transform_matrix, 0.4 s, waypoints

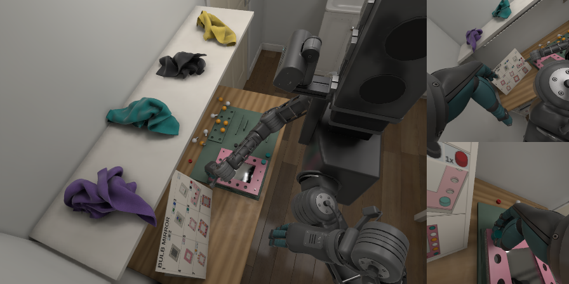R 484 71 55, 0 1 -100, 87 -49 0, 15, tips 10 33 123, 25 60 125, 6 65 126, -10 43 56. L 71 375 575, 0 0 -100, -100 0 0, 96, tips 15 12 123, 21 -106 124, 4 -106 125, -13 -107 122. Base. Camera 159 537 1250, 28 -47 -84, -93 -36 -11
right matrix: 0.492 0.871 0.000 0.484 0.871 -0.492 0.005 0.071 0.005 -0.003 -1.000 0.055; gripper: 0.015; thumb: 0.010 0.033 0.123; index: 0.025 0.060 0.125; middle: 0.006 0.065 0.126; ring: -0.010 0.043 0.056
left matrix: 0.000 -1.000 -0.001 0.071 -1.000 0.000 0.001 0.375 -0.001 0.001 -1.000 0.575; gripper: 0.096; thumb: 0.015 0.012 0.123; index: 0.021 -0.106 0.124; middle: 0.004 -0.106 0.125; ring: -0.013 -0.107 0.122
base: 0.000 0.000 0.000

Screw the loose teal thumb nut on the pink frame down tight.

right matrix: 0.634 0.773 0.002 0.484 0.773 -0.634 -0.006 0.067 -0.003 0.005 -1.000 0.056; gripper: 0.001; thumb: 0.028 0.059 0.112; index: 0.021 0.052 0.122; middle: 0.006 0.048 0.118; ring: -0.010 0.044 0.056
left matrix: 0.000 -1.000 0.000 0.072 -1.000 0.000 0.000 0.374 0.000 0.000 -1.000 0.574
